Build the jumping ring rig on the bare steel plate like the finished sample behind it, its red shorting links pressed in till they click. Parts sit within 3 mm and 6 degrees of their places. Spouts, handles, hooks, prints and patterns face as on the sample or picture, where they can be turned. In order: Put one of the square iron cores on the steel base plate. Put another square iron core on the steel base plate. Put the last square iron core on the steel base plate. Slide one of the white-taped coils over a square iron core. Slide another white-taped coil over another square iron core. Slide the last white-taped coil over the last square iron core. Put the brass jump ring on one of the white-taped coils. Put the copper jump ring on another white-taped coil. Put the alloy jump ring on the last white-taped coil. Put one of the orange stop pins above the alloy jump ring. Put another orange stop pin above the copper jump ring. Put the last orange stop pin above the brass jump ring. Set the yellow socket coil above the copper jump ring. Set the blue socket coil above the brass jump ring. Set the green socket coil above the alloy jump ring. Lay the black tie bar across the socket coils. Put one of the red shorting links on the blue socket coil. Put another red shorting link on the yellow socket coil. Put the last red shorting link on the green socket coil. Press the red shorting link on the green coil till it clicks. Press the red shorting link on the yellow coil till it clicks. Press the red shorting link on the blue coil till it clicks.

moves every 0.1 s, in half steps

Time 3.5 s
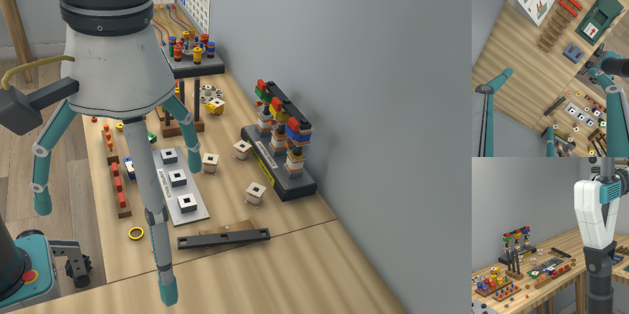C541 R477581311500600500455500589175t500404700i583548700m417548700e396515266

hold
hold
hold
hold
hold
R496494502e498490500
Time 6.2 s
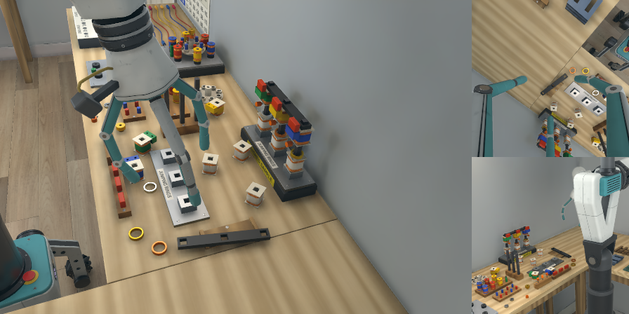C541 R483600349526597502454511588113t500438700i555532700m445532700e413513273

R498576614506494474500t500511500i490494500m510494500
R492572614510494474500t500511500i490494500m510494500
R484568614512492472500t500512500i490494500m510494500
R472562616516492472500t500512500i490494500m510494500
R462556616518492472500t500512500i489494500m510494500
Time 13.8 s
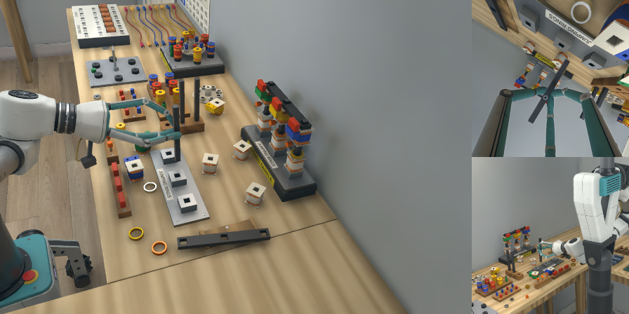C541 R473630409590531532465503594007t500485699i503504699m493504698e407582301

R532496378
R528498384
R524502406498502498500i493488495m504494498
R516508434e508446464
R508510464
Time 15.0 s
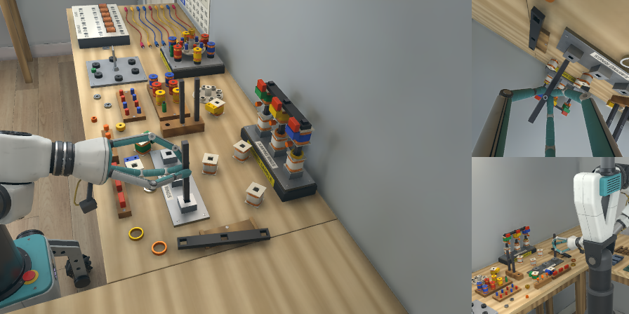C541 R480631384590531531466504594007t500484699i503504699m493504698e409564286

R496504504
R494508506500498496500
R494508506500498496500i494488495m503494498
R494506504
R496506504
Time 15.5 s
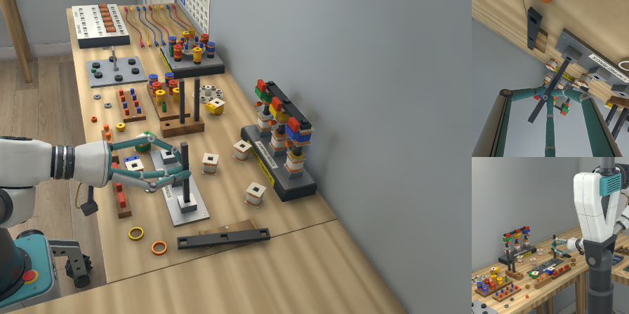C541 R480633385590529532465505594007t500484699i503504699m492504698e408566287

R496504502
R496504502
R498504500
R498506502
R498510500i495489496
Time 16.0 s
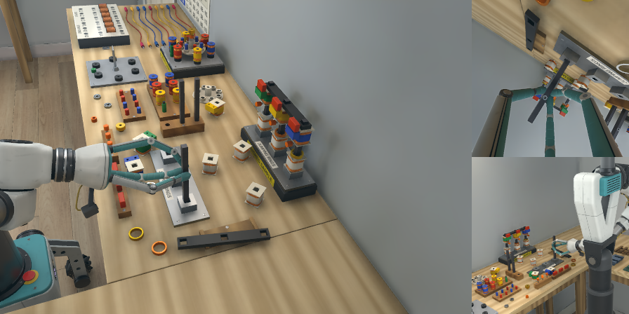C541 R480634385590528532465505594007t500484699i503504698m492503698e408567287

R498496500
hold
R496494500
hold
hold
hold
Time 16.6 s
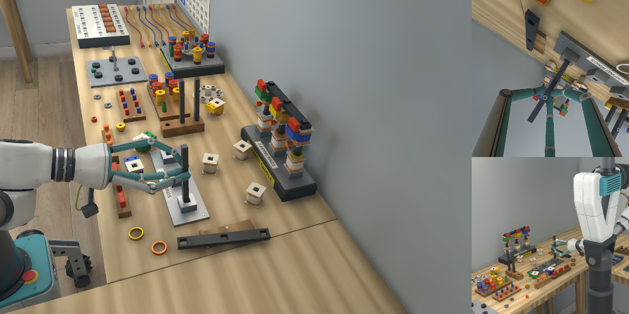C541 R479634385590529532465505594007t500484699i503504698m492503698e408567287

R498492500
R498486500
R498480500
R496480502
R496484502
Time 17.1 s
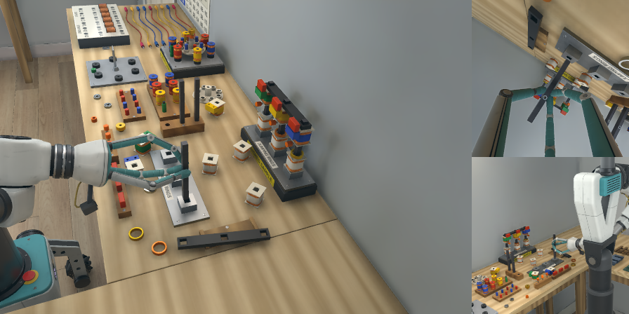C541 R479632385590529532465505594007t500484699i503504698m492503698e408565286

hold
hold
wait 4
R498500502
R500504504498502498500
R500506504496504498500t500513496i496490497m503494498
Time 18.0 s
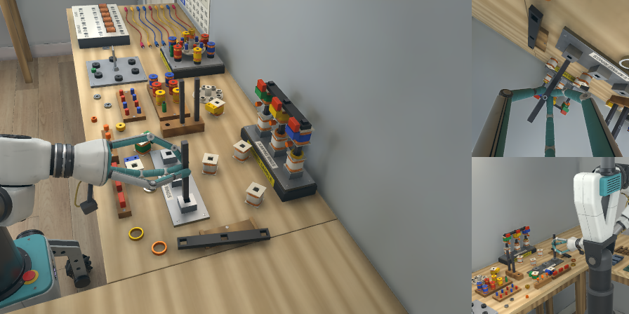C541 R480632385591528531466506594007t500484699i503504698m492503698e408565286

R500508504
R498506504
R498506502
R498506502
R498508502
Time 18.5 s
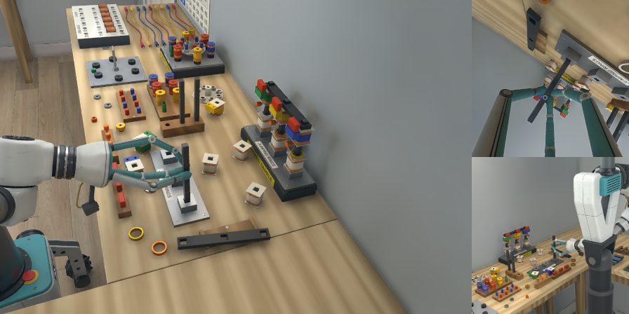C541 R480634386591528530467507594007t500484699i503504699m492503698e408568288

R496510502
R496510500
R496512500
R498512500
R498512502
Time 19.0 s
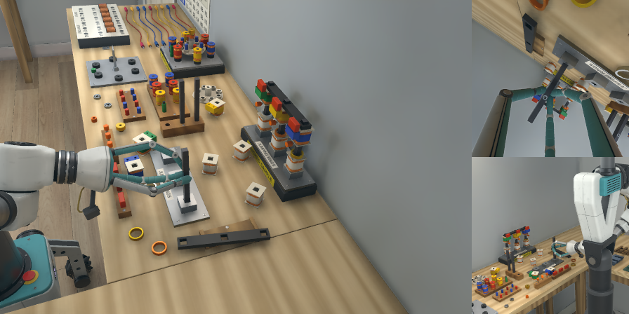C541 R480637386591528530467507594007t500484699i503504699m492503698e407569289

R498510502
R496508502
hold
hold
hold
R498498500t500510497i496492498m502495499
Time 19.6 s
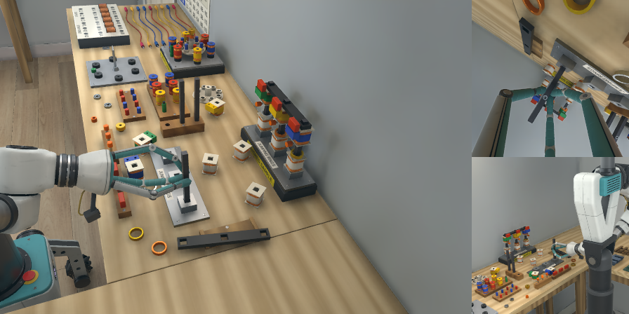C541 R480639386591529530467507594007t500484699i503504699m492503698e407571290

Rt500503499i499497499m501498499
Rt500499500i501500500m499500500
Rt500499500i501501500m499501500
Rt500499500i502501500m498501500
Rt500498500i503501500m497501500
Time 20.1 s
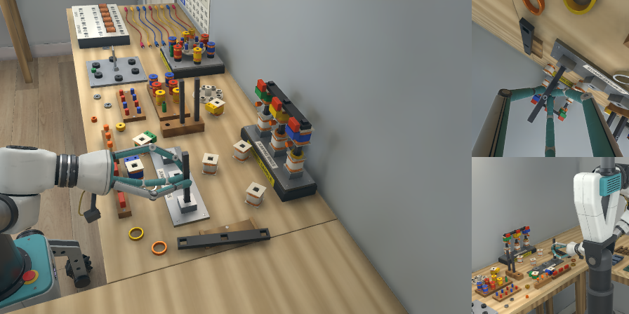C541 R480639386591528530467507594012t500482700i504505699m490505698e407571290

Rt500495500i507503500m495503500
Rt500496500i511504500m495504501
Rt500499500m496503501
Rt500503500m497502501
hold
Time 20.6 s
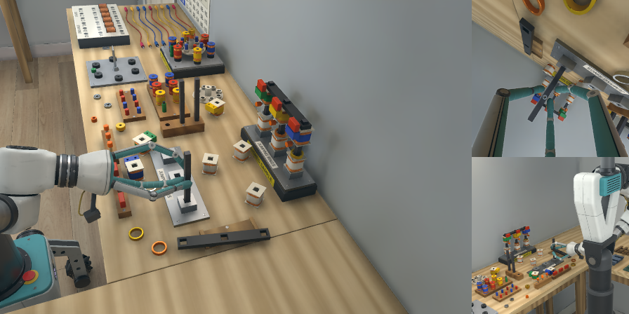C541 R480639386591528530467507594025t500480700i516510699m484509699e407571289

Ri501500501
hold
hold
hold
hold
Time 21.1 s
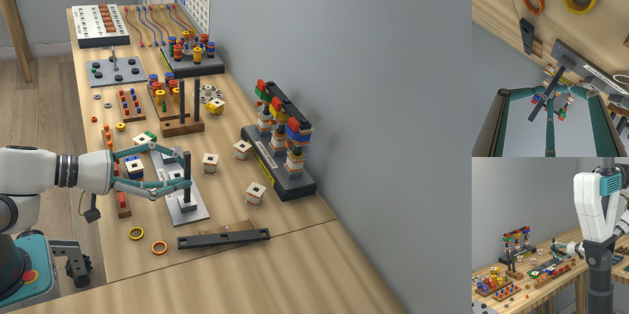C541 R480639386591528530467507594026t500481700i517510700m484509699e407571289

hold
hold
hold
hold
hold
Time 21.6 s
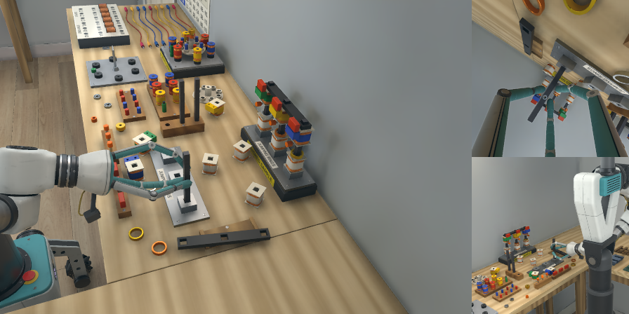C541 R480639386591528530467507594026t500481700i517510700m484509699e407571289

hold
hold
R480496494
R462496494
R452496520
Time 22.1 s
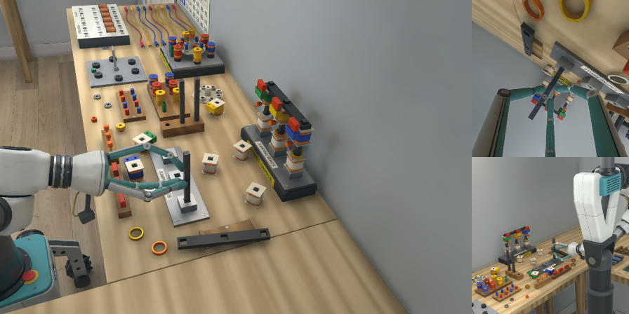C541 R476639385591529530467507594026t500481700i517510700m484509699e406570289

R456494560502500500500
R464496600504498502500e494560552
R472494622e498572568
R478494630502498502500e498574580
R480494632502498502500e496574588
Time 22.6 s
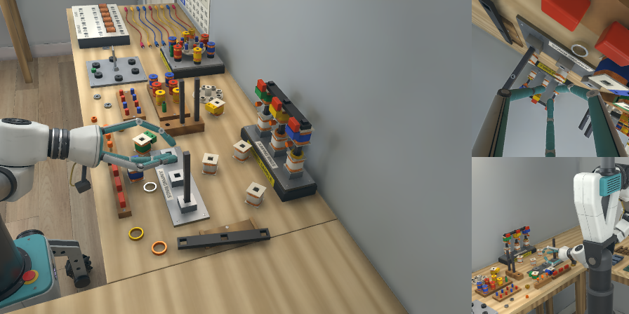C541 R470639406590529531466505594026t500481700i517510700m484509699e404583300

R482494632502498502500e496568592
R480494632504498502500e496564598
R480494632504498502500e494560602
R480494632e494554604
R480494630502498504500e494546606
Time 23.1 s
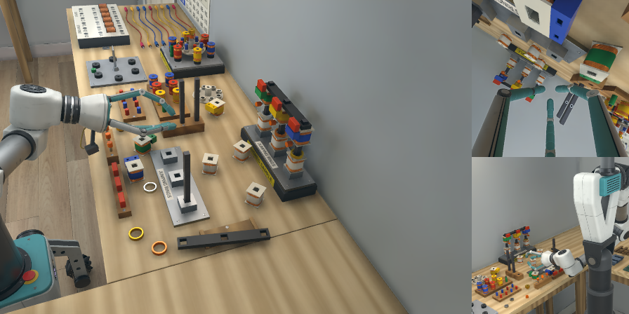C541 R466638435590530532465502594026t500481700i517510700m484509699e403597322

R482494624t500498500i502501500m498502500e494538604
R484494604502498502500e496526586
R488494576502498502500
R492496542
hold
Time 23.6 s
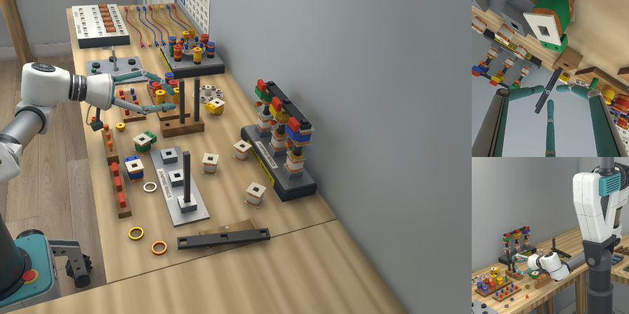C541 R464637453589531534464501593030t500479700i518511700m482511699e401603340

R498498504
hold
hold
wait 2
R512498506
R526498512
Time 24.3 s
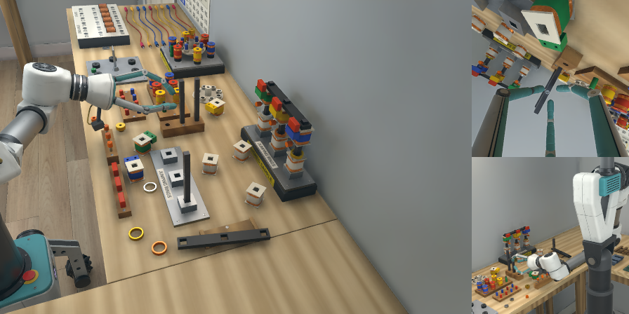C541 R465637453589531534464500593030t500479700i518511700m482511699e402603340

R538498514
R534500512502502500500
R522498508
hold
hold
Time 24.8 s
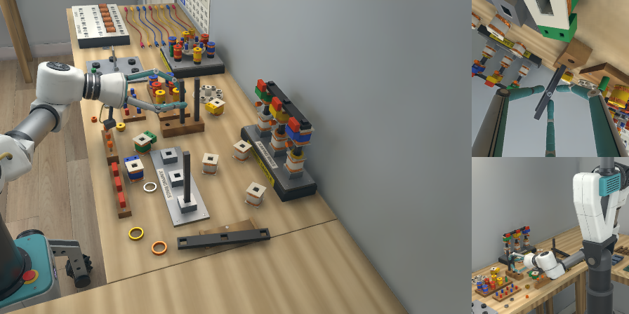C541 R471637455589530533465499594030t500479700i518511700m482511699e404603343

Rt500503500i497498499m502498500
Rt500505500i495497499m504497500
Rt500505500i495497500
Rt500505500i496498500m504498500
Rt500505500i496498500m504498500
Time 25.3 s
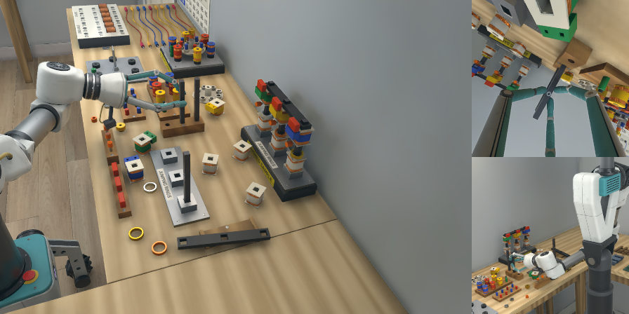C541 R471637455589530534465499594018t500485700i513508700m486508699e404603343

Rt500505500i496497500m504498500
Rt500500499i496497500m500499500
Rt500503499i499498499m501499499
Rt500508497i494496497m506496497
Rt500512497i489493495m511493496
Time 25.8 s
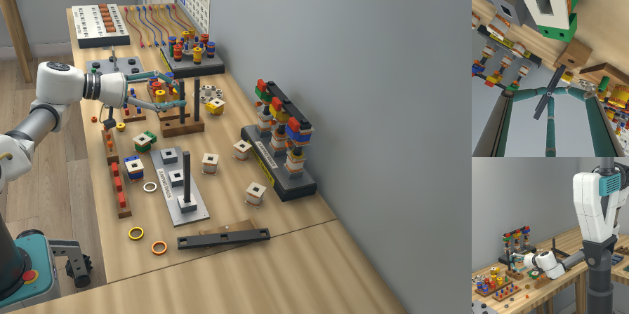C541 R471637455589530534465499594013t500487699i509507699m490508699e404603343

Rt500511496i488491495m511492496
Rt500511496i492491496
Ri495492497m505492497
Rm504492498
Ri496491498m503491498
hold
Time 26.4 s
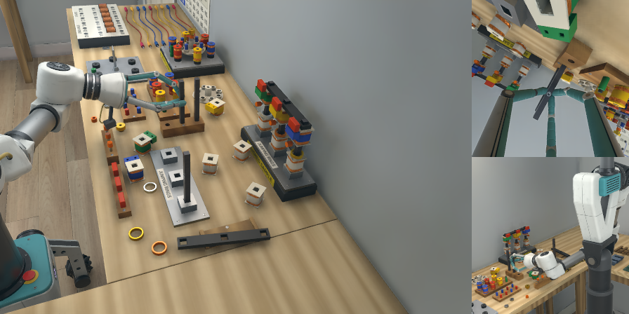C541 R471637455589530534465499594008t500487699i506506698m493506698e404603343

R498496502
R498480502
R498462500i493493496m507494496
R498444494
R498442482
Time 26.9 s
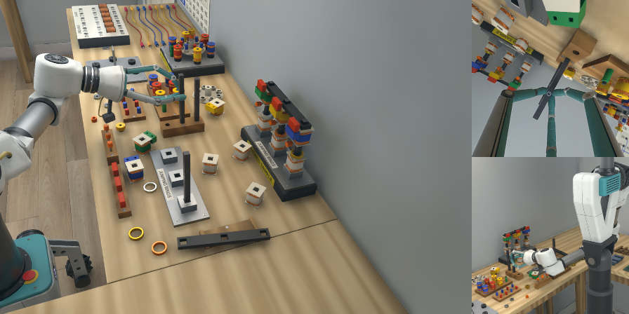C541 R471632455589531534465499594008t500487699i505507698m494507697e404603342

R500456446498500498500e512482444
R502474410e512472410
R502490380498502498500e508460384
R502494368498502498500
R502496366
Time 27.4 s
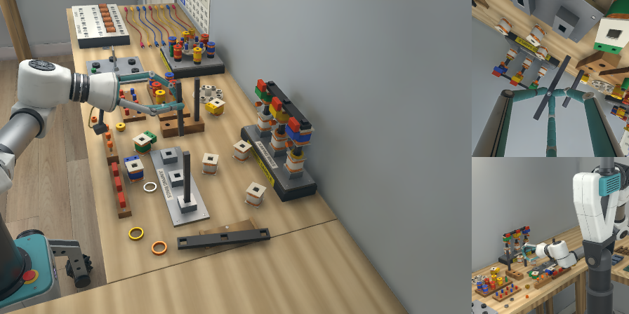C541 R472627433589531533465501594007t500487699i505507698m494507697e406597324

R502494368498502498500
R502494368498502498500
R502494374e502424392
R500502396498502498500e504432414
R500510424
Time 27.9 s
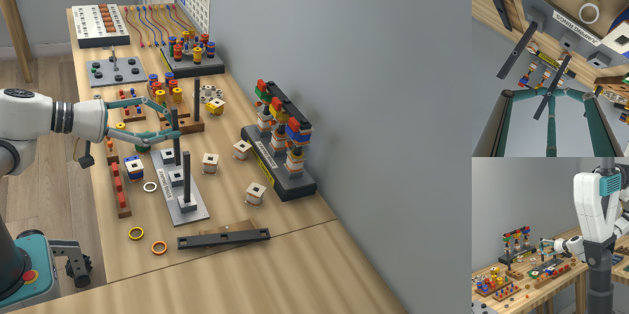C541 R473627407590530532466502594007t500487699i505507698m495507697e406582300

R500510458
R498506482
hold
hold
hold
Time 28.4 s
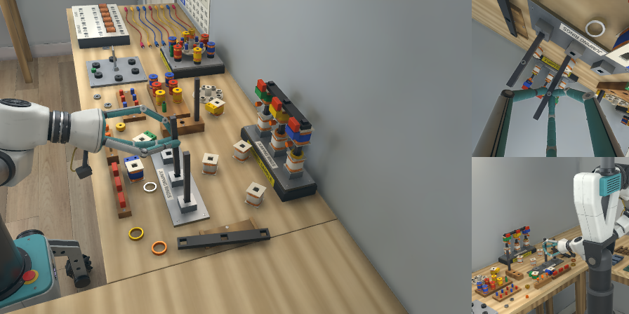C541 R473629403590530531467503594007t500487699i505507698m495507697e405579296

hold
hold
R498498502500504500500
R498502506500508502500
R500506508500510504500
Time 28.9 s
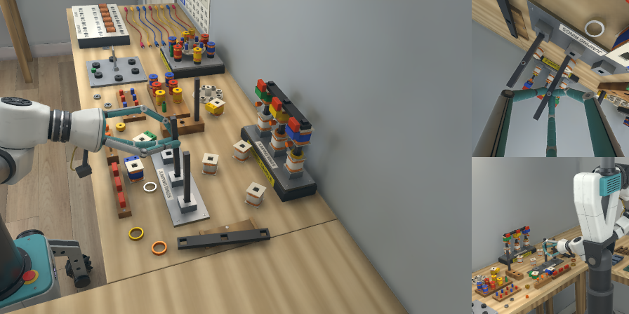C541 R473630403591531529469502595007t500487699i505507698m495507697e405580297

R498506508502508504500m505492498
R500504506502506504500
R498504502
hold
R498502500
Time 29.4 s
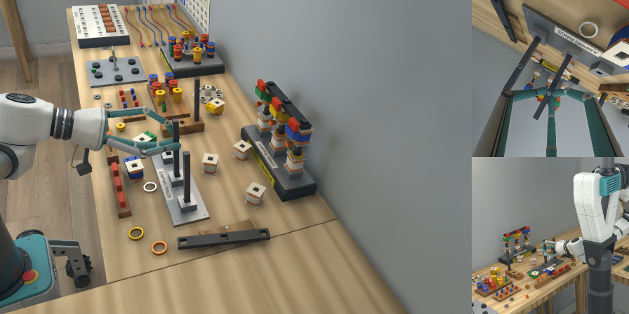C541 R473631404591533526472501596007t500487699i505507698m494507698e404583300

R498504502
R498508502
R496510502
R496510500
R496510500
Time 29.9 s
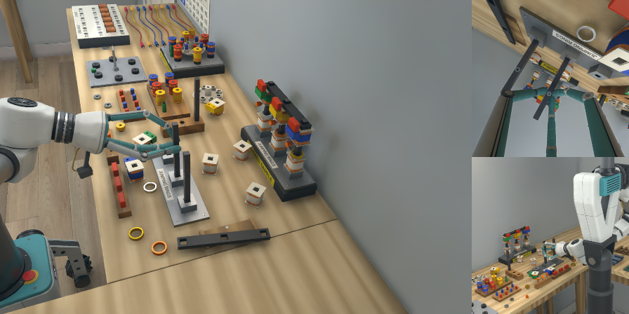C541 R473634404591533526472501596007t500487699i505507698m494507698e404584300

R498510500
R498512502
R498512502
R496508502
hold
